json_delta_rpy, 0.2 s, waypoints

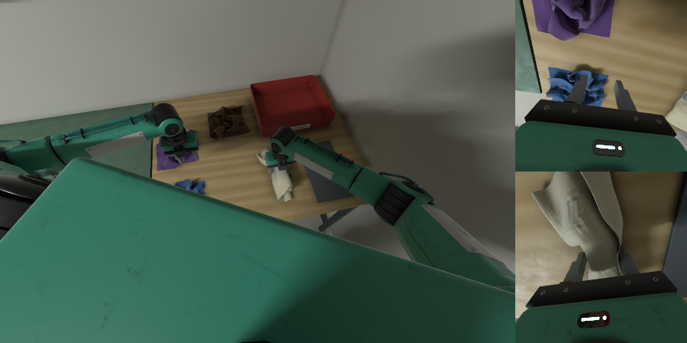R 529 66 22, 0 0 -100, 51 -86 0, 56. L 413 391 131, -1 1 -100, 50 -87 -1, 50. Base. Head 18 62. Camera 116 23 779, 44 14 -88, 31 -95 0

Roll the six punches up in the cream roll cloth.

{"right": {"position": {"x": -0.8, "y": -0.1, "z": 0.0}, "rotation": {"roll": -0.1, "pitch": -0.4, "yaw": -0.6}}, "left": {"position": {"x": 0.1, "y": -0.1, "z": -0.1}, "rotation": {"roll": 0.1, "pitch": 0.1, "yaw": 0.2}}, "head": {"pan": -0.1, "tilt": 0.0}}
